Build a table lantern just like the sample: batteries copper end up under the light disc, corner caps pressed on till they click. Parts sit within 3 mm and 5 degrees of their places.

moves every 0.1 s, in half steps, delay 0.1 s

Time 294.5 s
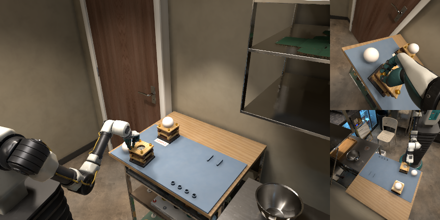C529 R439715535500600500526500597005t514535624i524554625m506556625r490543556l478542551e396696449

R496504498
R498496499
hold
hold
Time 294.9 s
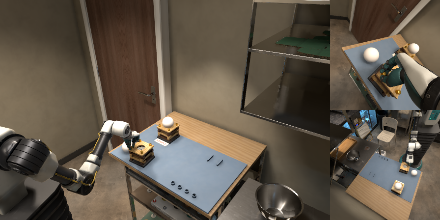C529 R439715536500600501526499597005t514535624i524553625m506556625r490543556l478542551e396696449

hold
hold
hold
Rt500505499i499498499m500497499
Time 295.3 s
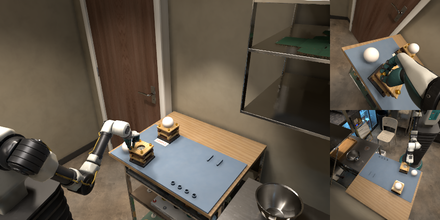C529 R439715536500600500526500597005t514535624i524553625m506556625r490543556l478542551e396696449

Rt500501500i500499500m500499500
Rt500498500i500502500m500502500
R496496498t500496500i500504500m500504500
Ri500504500m500504500
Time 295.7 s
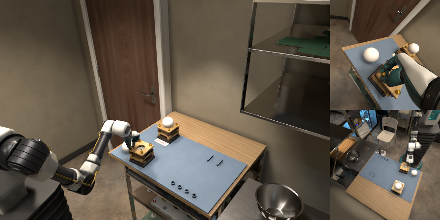C529 R439715536500600500526500597007t514534625i524554625m506557625r490543556l478542551e396696450

hold
Rt501500500i500504500r500500503l500499501
Rt501501500r500497506l501498505
Rm501501500r500499504l500499504
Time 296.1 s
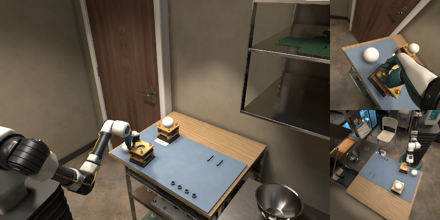C529 R439715535500600500526500597014t514531625i524558625m506560625r490543556l478541551e396696449

R498494499t501501500r500498506l500499503
R498490499r500499505l501498503
R498486499r500498503l501499503
R498486499r500500502
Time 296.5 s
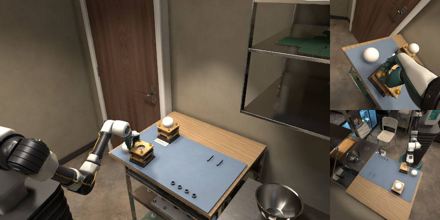C529 R439714535500600500526500597014t515532625i524561625m506561625r490540565l478539557e396696450

R498486499
R496486498t500506500i500495500m500495500l500500502
R496486498
R496488498t500506500i500495500m500494500
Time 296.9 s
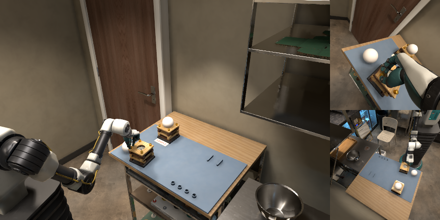C529 R439712536500600500526500597012t515533625i524560625m507561626r490540566l479539558e396695450

Rt500506500i499495500m500494500
R498496499t500505500i500495500m500494500
R498502499t500502499i500499500m500498499
R496508498t501506497i499498498m499497497r500500499l501501499
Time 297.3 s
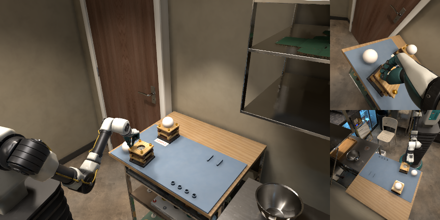C529 R439711536500600501526499597000t515541625i524553626m507554626r490540566l478539560e396695451

R496510498r500500498l501501498
R496512498r500500497
R496516498i500499500l500500498
R496518498m500497499r500500498l500500498
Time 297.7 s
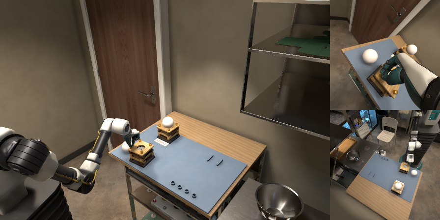C529 R439712536500600501526499597000t515541624i523552624m506554625r490540564l479540558e396695451

R499498502500500500500
R498498499
hold
Rr500501499
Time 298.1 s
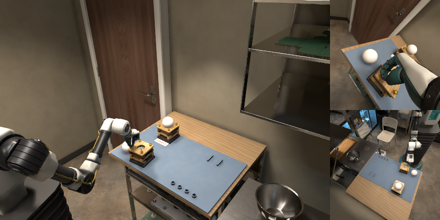C529 R439712536500600501526499597000t515542624i523552625m506553624r490540562l479540556e396695450

hold
hold
R496498498499500502500
R495496498
R496490500
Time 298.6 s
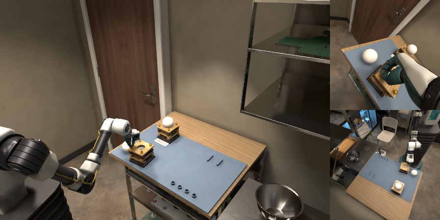C529 R439712536500600501526499597000t516542623i523552625m506553624r490541561l479540556e396695450

R495474502
R491460509500496500500t500503499
R483460534500484500500t500492502i501510502m501510502r500500501l500500501
R473476562498468499500t499470503i503528503m501524503r500500502l500500502
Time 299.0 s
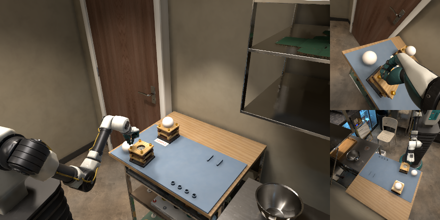C529 R438707538499600501522500598000t515542623i524554625m506554624r490541562l479540556e397693454

R463494589498456499500t500456501i501536501m500541501l500499503
R457510601500450500500t500463499i500534498r500500502
R460528590500456500500i498520498m499521498r500500502
R471542561500468500500t500492499m500508499
